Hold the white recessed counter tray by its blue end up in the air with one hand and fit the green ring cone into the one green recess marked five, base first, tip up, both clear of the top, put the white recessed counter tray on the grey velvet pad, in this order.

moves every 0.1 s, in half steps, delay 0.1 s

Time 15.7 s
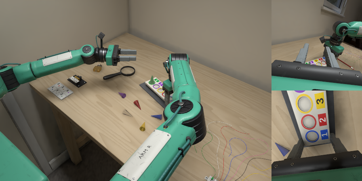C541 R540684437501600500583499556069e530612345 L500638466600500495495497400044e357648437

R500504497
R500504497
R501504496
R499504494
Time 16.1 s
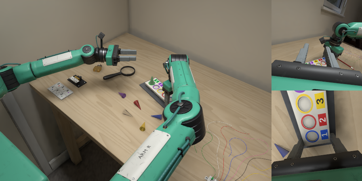C541 R540685437501600500583499556069e530613345 L500638466600500495495497400044e357648437

R500504497
R500504497
R498504496
R501502496
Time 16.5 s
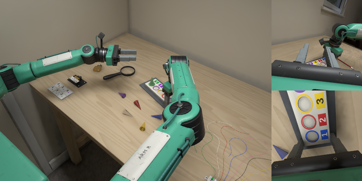C541 R540687437501600500583499556069e530614345 L500638466600500495495497400044e357648437

R500506497
R500508497
R500498497
hold
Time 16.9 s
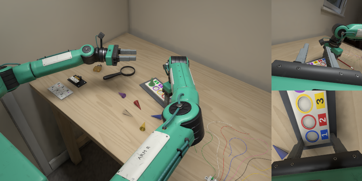C541 R540687437500600500583500556069e530614345 L500638466600500495495497400044e357648437

hold
hold
hold
hold
R501498496500500500523
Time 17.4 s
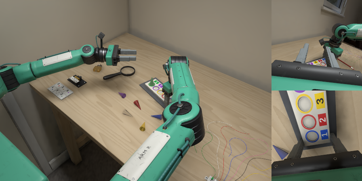C541 R540687437500600500583500556069e530614345 L500638466600500495495497400044e357648437

hold
hold
hold
R500490497
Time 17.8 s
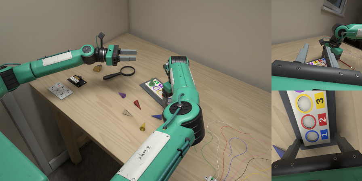C541 R540687437500600500583500556092e530614345 L500638466600500495495497400044e357648437

R500474497
R498456496
R499442494
R498434496
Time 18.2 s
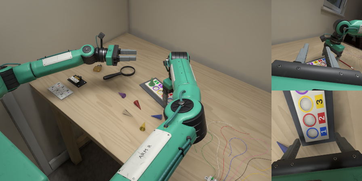C541 R540679437500600500583500556092e531610344 L500638466600500495495497400044e357648437

R500424497
R500426497
R499442494
R499462494
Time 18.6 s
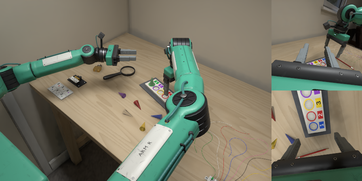C541 R540665437500600500583499556092e531603344 L500638466600500495495497400044e357648437

hold
R500494497
R500498497
hold
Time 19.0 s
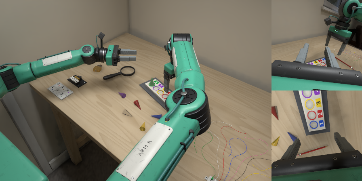C541 R540662437500600500583500556092e531601343 L500638466600500495495497400044e357648437

hold
hold
hold
hold
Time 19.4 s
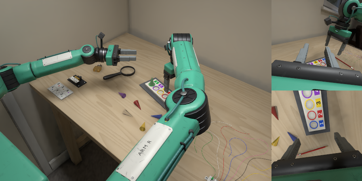C541 R540662437500600500583500556092e530601343 L500638466600500495495497400044e357648437

hold
hold
hold
hold
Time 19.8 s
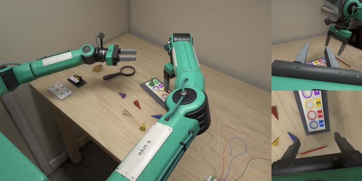C541 R540662437500600500583500556092e530601343 L500638466600500495495497400044e357648437

done
